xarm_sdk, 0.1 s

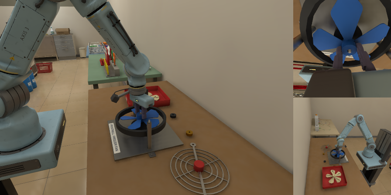R 504 -42 91, 0 0 -100, 37 -93 0, 32. Base. Camera 356 -621 429, 28 87 -41, 95 -31 -2
arm.set_servo_cartesian([503.6, -41.5, 91.4, -179.9, -0.3, 21.9])
arm.set_gripper_position(378)
base.move(0.0, 0.0, 0.0)

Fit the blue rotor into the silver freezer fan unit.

arm.set_servo_cartesian([503.7, -41.6, 87.9, -180.0, -0.3, 21.9])
arm.set_gripper_position(279)
base.move(0.0, -0.1, 0.0)
